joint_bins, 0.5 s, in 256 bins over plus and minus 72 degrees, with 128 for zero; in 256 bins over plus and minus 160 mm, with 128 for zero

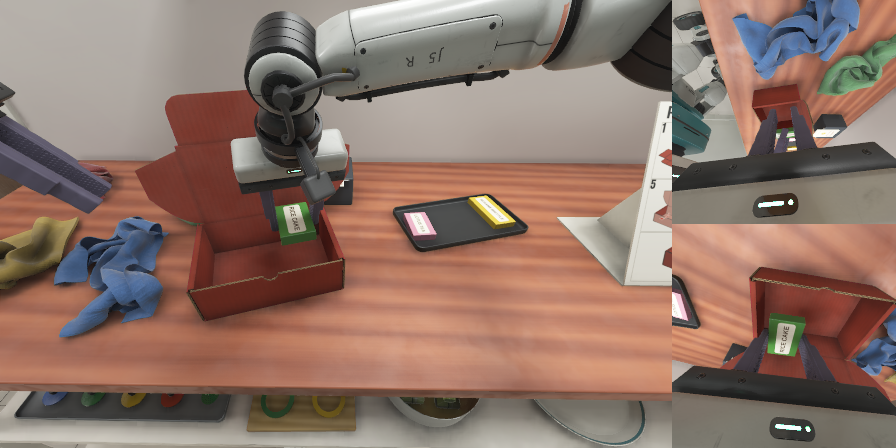R joints 121 21 -108 99 -84 74 77, 514 -56 107, 38 0 -93, 0 100 0, 56. L joints 108 45 -89 70 -53 92 -59, 534 202 191, 0 -54 -84, 100 -1 0, 26. Torso joints 255. Base. Camera 152 -24 394, 74 -21 -64, -28 -96 0

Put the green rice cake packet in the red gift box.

117 126 116 133 113 114 139 105 128 128 128 128 128 128 128 52 127 128 128 128
